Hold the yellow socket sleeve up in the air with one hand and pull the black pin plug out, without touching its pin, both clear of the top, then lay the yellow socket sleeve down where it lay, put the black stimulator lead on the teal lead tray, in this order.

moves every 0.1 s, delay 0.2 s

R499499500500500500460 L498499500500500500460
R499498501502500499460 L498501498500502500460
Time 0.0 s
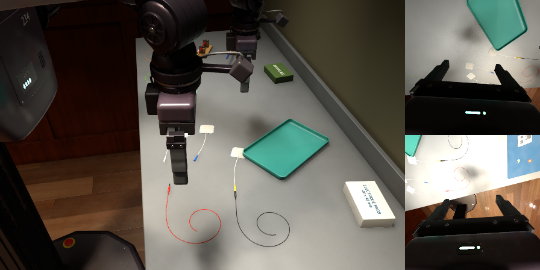C539 R490594355500600500499500400110e428517313 L523617454500600500499500400110e458533489

R500495503505501497460e494501494 L498504494500505500460
R501492505508501494460e487502489 L497507488500510500500
R502488506512502492460e484508481 L496510482500514500460
R503486507515502491460 L496512479500517500460
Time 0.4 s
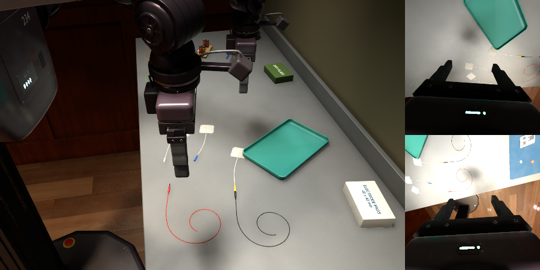C539 R491592357506599509498509400070e424518309 L523620450500600500488500401074e458533487

R503485508515502491460 L496513478500518499460
R503486508515502491472 L496513478500517499471
R504485508515502491500 L497513478500517500500
R504485509515502491500 L497513479500517500500
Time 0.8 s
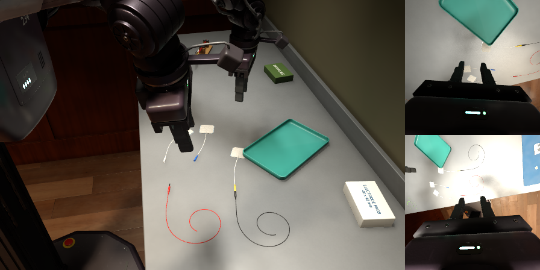C539 R492587359519594528498529404024e416526298 L522625441500600500465500406025e460535482

R504485509516502490500 L496513479499517500500
R503485508516502491500 L496512480499518500500
R502485508515501491500 L496512479500518500500
R502485508515501491500 L496513479500517500500e506512482
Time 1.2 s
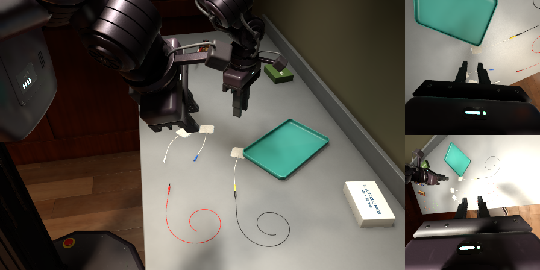C539 R495580363533581548501551414024e408539289 L521631432500600500441500419024e462537476

R503486508516502491500 L496513479500517500500
R503486508516501491500 L496513480500517499500
R503486508515501491500 L497512479499517499500
R502486507515501492500 L497513479499517500500
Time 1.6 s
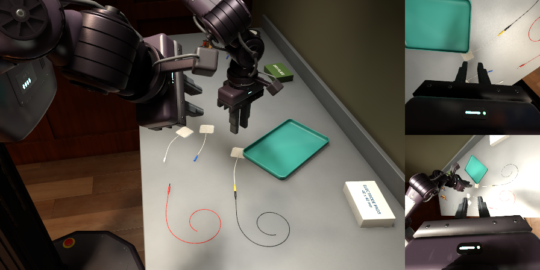C539 R497573366545560566509571430024e402552283 L519637421500600500420500440024e464541468

R502487507516501492500 L496513480500518500500
R502487506516501491500 L496512479500518500500
R502486507516501491500 L496513479500517500500e502516480
R502487506516501492500 L496513479500517499500e503521481
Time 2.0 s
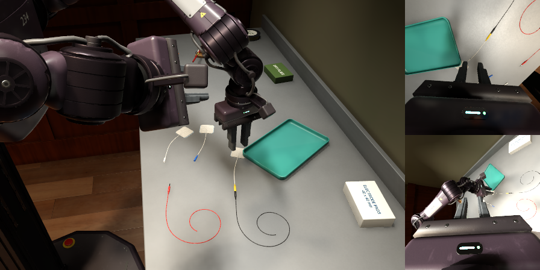C539 R498569368552539576517583446024e397565282 L518643412500600500408500461024e465544460

R501487506516501492500 L497513480500517499500e501518481
R501489505513501493500 L497512480500517500500e499517478
R500492504509501495500 L496512480500517500500e499519479
R499495503505500497500 L496510483500514500500e498516481
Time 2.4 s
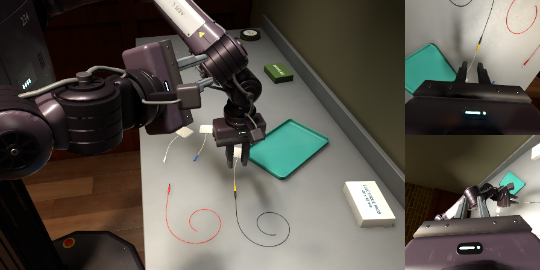C539 R500563370556515581526590465024e393573282 L517649402500600500401500486024e465552452

L497507488499510500500e498512486
L498503494499506500500e498509490
hold
L499499501500500499500
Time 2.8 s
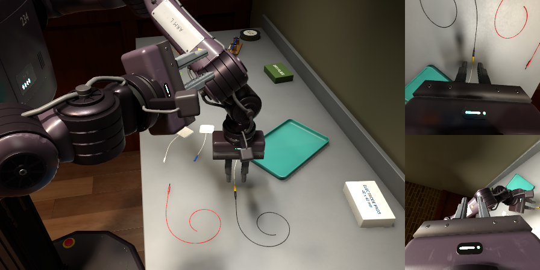C539 R500562371557510582528591469024e392574282 L516652396500600500400500503024e464557447

hold
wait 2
R498499501 L498499502
R497498502 L497499503
hold
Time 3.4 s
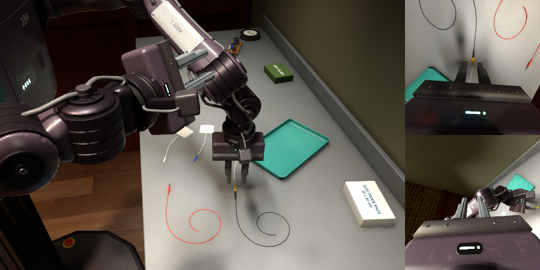C539 R500562371557510582528591469024e392574282 L516652396500600500400500503024e465557447

hold
hold
L499501501
L499508501
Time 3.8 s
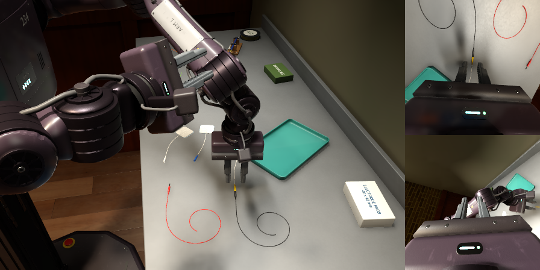C539 R499562371557510582528591469024e392574282 L516652397500600500400500503024e465556447

L499516501e500520494
L499518501
L498516501
L498511500
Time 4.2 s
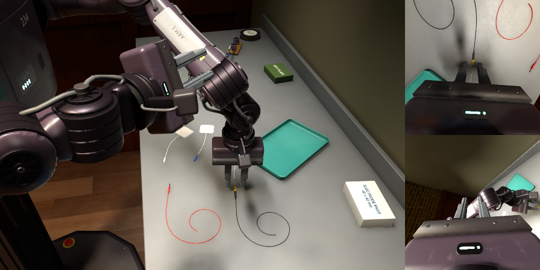C539 R500562371557510582528591469024e392574282 L516659397500600500400500503024e465562446

L498507501500500500500
L498508501
hold
hold
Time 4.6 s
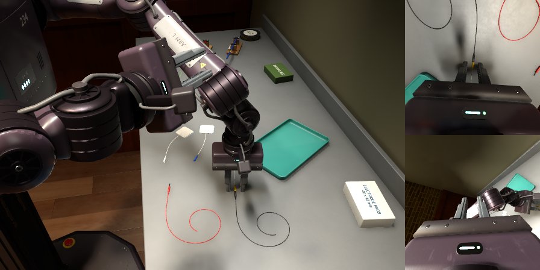C539 R499562371557510582529591469024e392574282 L516660396500600500400500503024e465564445

hold
L498504502
L498501503500500500476
hold
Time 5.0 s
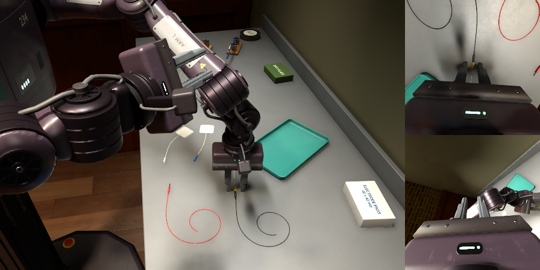C539 R499562371557510582528591469024e392574282 L516660396500600500400500503024e465564445

hold
hold
hold
L498501502
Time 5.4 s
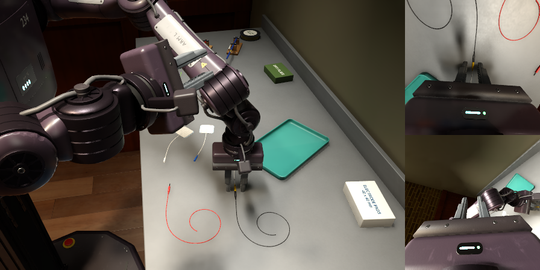C539 R499562371557510582528591469024e392574282 L516660397500600500400500503017e465563446

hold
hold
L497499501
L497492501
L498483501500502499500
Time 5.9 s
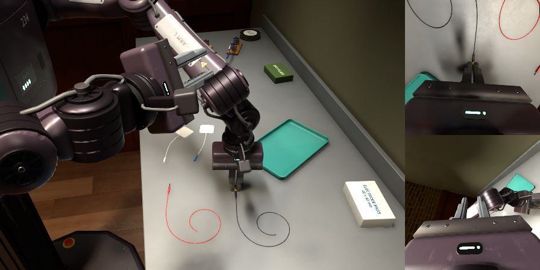C539 R499562371557510582528591469024e392574282 L516660397500600500400500503004e465563446

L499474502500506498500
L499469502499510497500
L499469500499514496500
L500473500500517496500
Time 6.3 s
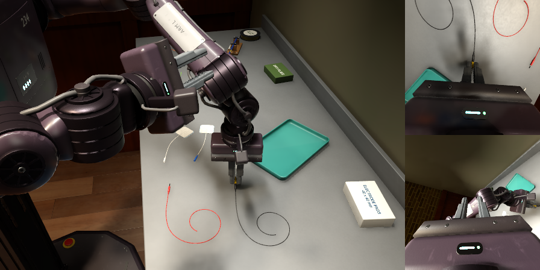C539 R499562371557510582528591469024e392574282 L516650397503600499401503511005e465556450

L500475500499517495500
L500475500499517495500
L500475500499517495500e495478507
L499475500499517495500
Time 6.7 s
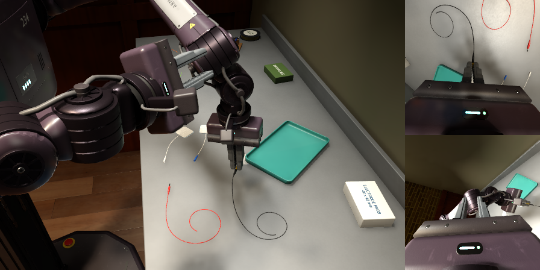C539 R499562371557510582528591469024e392574282 L517637396511599496409511539004e464546455

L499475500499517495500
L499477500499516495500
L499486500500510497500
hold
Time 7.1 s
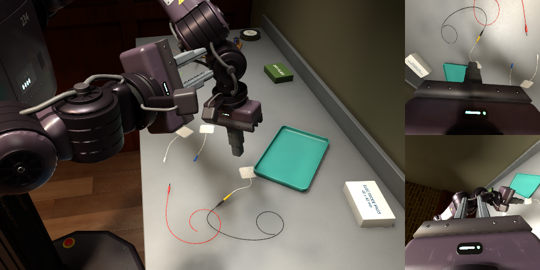C539 R499562371557510582528591469024e392574282 L517628396516598492421518559000e462537460

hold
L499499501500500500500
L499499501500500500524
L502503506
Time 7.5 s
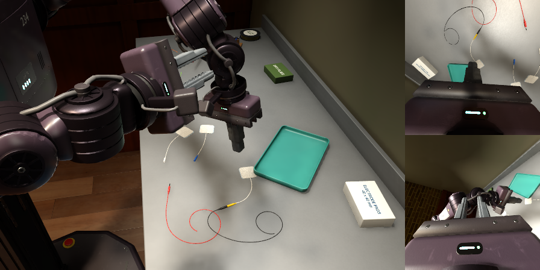C539 R500562371557510582528591469024e392574282 L517627395517598492423518561000e461536459

L506508513501498501500
L513515522503497503500
L519522529504496504500
L523525533505496504500
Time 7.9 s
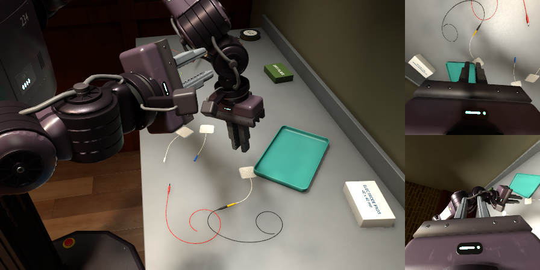C539 R499562371557510582528591469024e392574282 L520631401515599495421515559024e463539459

L524525534505496504500e507530489
L523525534505495503500e508539488
L521525534505495503500e505542481
L516521528504496503500e499534475
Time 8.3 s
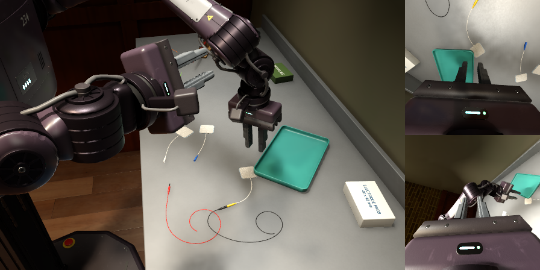C539 R500562371557510582528591469024e392574282 L532642415508600503416506555024e466551455

L511514520502498502500e497529477
L506505511501499501500e497519483
L500501505501499500500
hold
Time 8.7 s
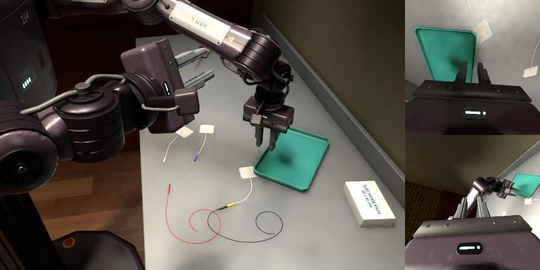C539 R500562371557510582528591469024e392574282 L538649423504600507414500552024e465563448

hold
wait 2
L497500502
L496500502
hold
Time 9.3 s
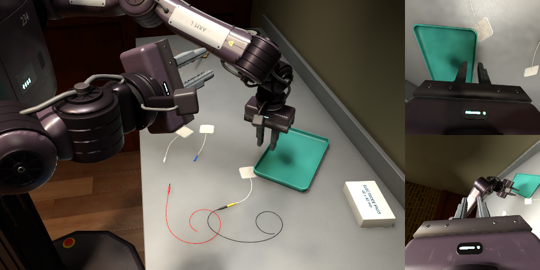C539 R499562371557510582528591469024e392574282 L538649424504600508414500551024e465563447

hold
L497499502
hold
L497501502
L496507503
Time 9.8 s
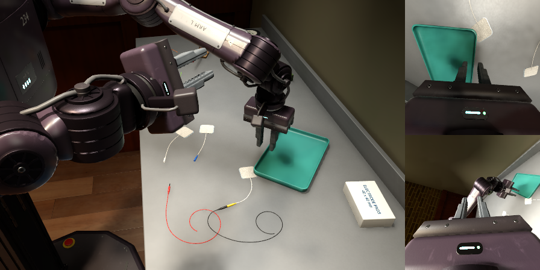C539 R499562371557510582528591469024e392574282 L538649424504600508414500551024e466562448

L495513503
L496515503
L496513502
L497509501
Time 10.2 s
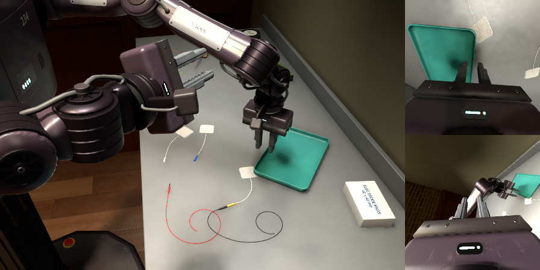C539 R499562371557510582528591469024e392574282 L537653424504600508414500551024e466565449

L497506501
hold
hold
L498499502500500500476
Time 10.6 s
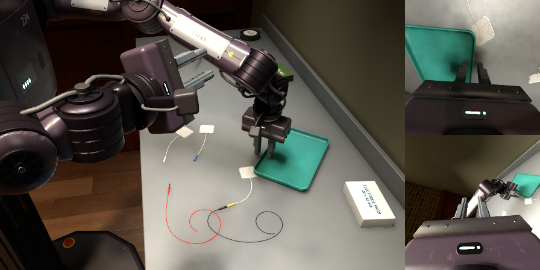C539 R499562371557510582528591469024e392574282 L537658424504600508414500551024e466567448

hold
hold
hold
hold
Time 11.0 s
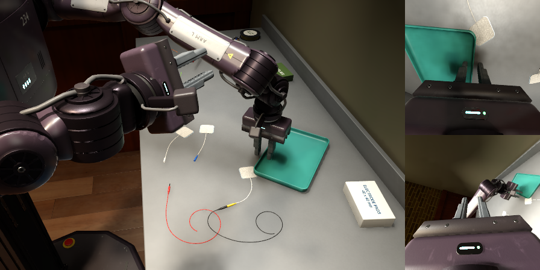C539 R499562371557510582528591469024e392574282 L537657424504600508414500551020e466567448

hold
hold
hold
L497492503
L497485506500502500500
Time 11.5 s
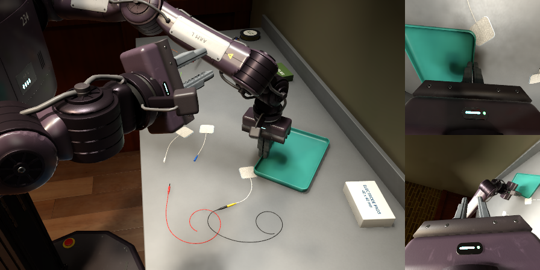C539 R499562371557510582528591469024e392574282 L537657424504600508414500551003e466567448

L498487515500507499500
L497494524499511499500e505491527
Re503499500 L498497530499513500500e505495530
L499500530500513500500e502499525
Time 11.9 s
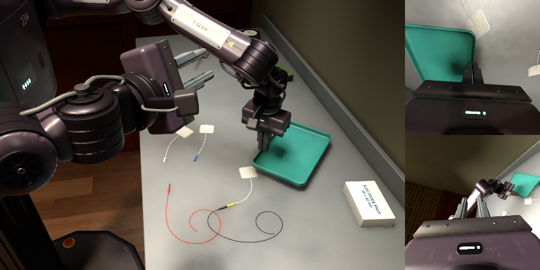C539 R499562371557510582528591469024e392573282 L537653429505600507420500559003e467562456

L499504522500511500500
L500504514500507499500
L498508507500503499500
L498509503500501500512
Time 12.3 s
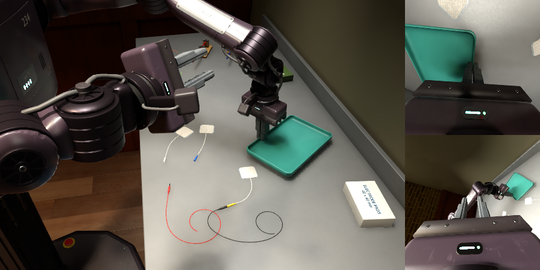C539 R500562371557510582528591469024e392575282 L538655439506600506430500572003e468561466

L499506502
hold
hold
hold
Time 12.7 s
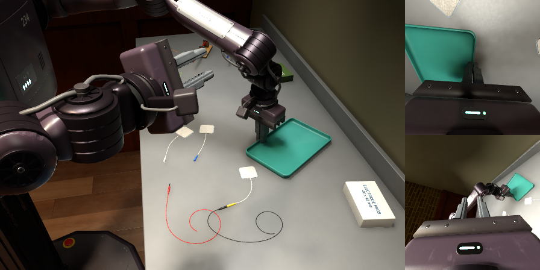C539 R499562371557510582528591469024e392575282 L538658440506600506431500572008e468562466

hold
L497499501
hold
hold
hold
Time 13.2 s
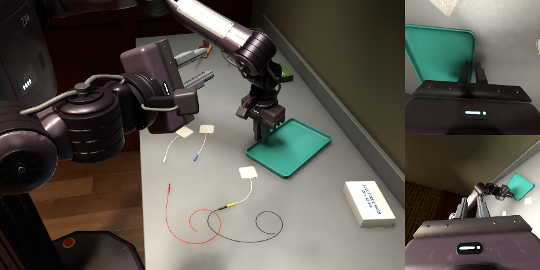C539 R499562371557510582528591469024e392575282 L537658440506600506431500572015e468562466

hold
L499499501
L499499500
L499499500
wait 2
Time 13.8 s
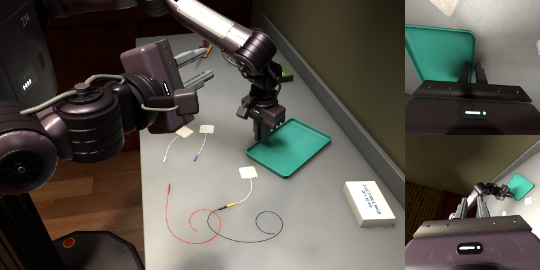C539 R499562371557510582528591469024e392575282 L538658439506600506431500572015e468563465

hold
L498490501
L496481498500501500500
L490481486499504500500
L482487472498506501540
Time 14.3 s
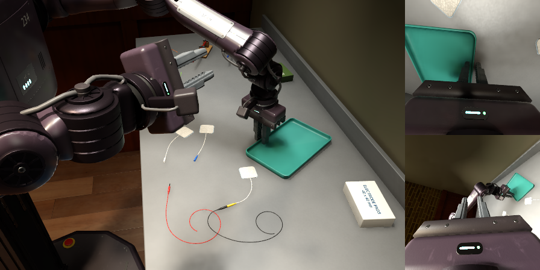C539 R500562371557510582528591469024e392575282 L538655439506600506431500572015e468560466

L479493462498508501540
L477499458498510501540
L476502457498510501540
L476502457498509501540
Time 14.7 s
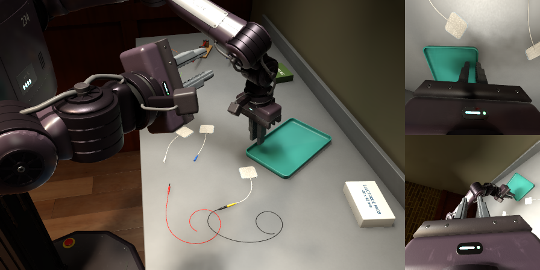C539 R499562371557510582528591469024e392575282 L530650426506600503439501579016e468556464

L475502457498509502529
L475502458498510502500
L476501458498510501500
L478501461498509501500
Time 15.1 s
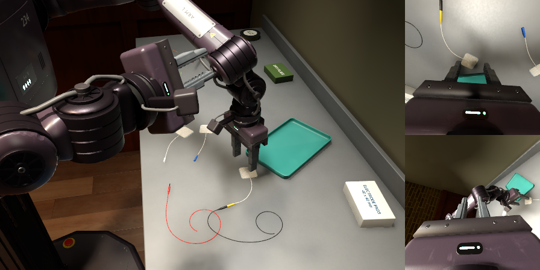C539 R499562371557510582528591469024e392575282 L520652406503600500451502587059e467557455

L483501470498507501500
L488501480499504501500
L494500491499502500500
hold
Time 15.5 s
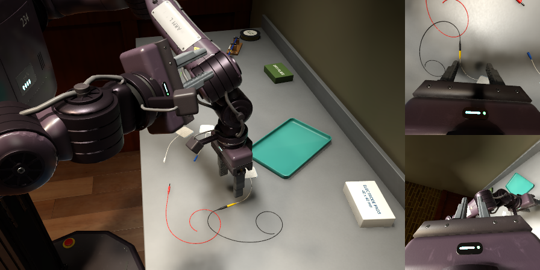C539 R499562371557510582528591469024e392575282 L512652391502600497462503592066e465558447

L499499502
hold
L498500501
L499506501501499501500
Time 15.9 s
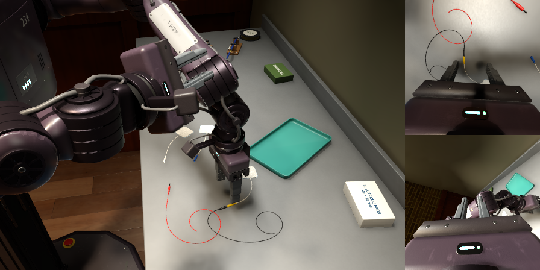C539 R499562371557510582528591469024e392575282 L511653389502600497463504593066e465558447

L499512501502499501500
L499513501502499501500
L499512501502499500500
L499509501
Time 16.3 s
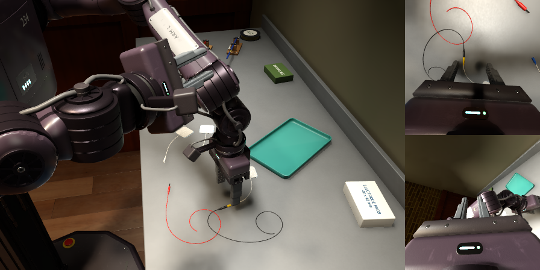C539 R499562371557510582528591469024e392575282 L511656389500600499462501593066e464562444

L498506502500500500500
hold
hold
hold
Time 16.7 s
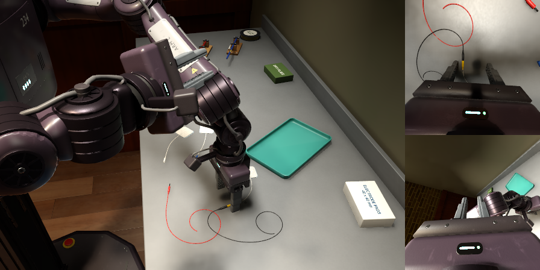C539 R499562371557510582528591469024e392575282 L511660389500600500461500592066e464564442

L499501502500500500460
L499501502500500500460
L499501502500500500460
hold
L498501501500500500460
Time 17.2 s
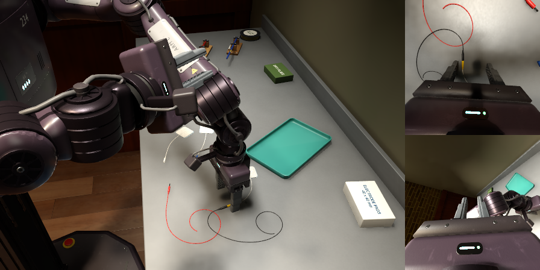C539 R499562371557510582528591469024e392575282 L511660389500600500462500592058e464564442

L498501501500500500460
L497501502500500500471
L498501502
hold
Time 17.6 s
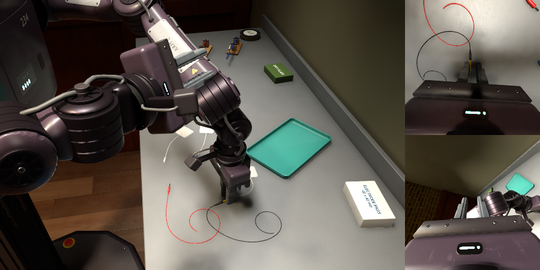C539 R499562371557510582528591469024e392575282 L511660389500600500461500592005e463564442

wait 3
L499493501
L499483501
L499471501499503498500
L498463501497507497500
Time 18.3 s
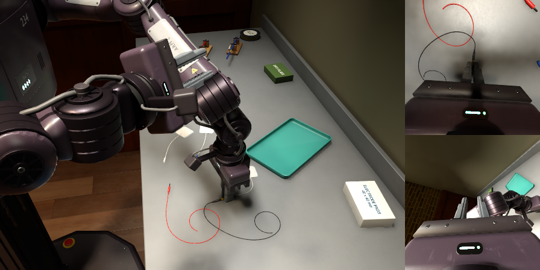C539 R500562371557510582528591469024e392575282 L511658389500600500461500592004e464562442

L499456501496511496500
L500452500495514495500
L500451498494516494500
L500451498494517493500
